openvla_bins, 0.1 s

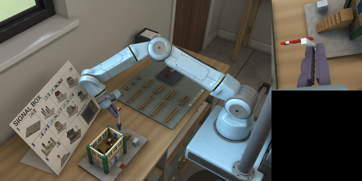R -87 108 1275, 58 79 18, -58 56 -60, 4. Base. Camera 1062, 0 -73 -68

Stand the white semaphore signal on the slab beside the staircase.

128 129 129 128 128 128 2 128 128 128
